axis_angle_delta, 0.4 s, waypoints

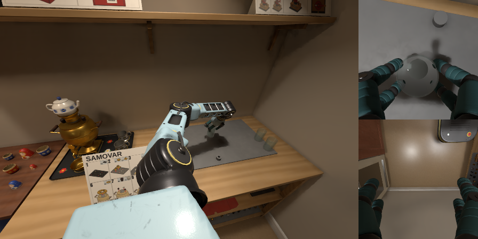R 329 -477 1209, 0 0 -100, 0 100 0, 112, tips 19 -66 131, 19 66 131, -19 66 131, -19 -66 131. L 429 671 922, -6 41 -91, 99 17 1, 42, tips 19 28 130, 19 -30 131, -19 -29 131, -19 27 131. Base. Head 78 36. Camera 68 87 1457, 17 79 -59, 98 -21 0

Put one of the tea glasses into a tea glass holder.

right position: -0.1 0.0 0.0
left position: -0.1 0.0 0.1; rotation: 0.44 0.89 0.11 0.1; gripper: 2.7; thumb: 0.0 -1.3 -0.4; index: 0.0 2.3 -0.7; middle: 0.0 2.2 -0.7; ring: 0.0 -2.1 -0.6
base: -5.3 -0.1 0.0
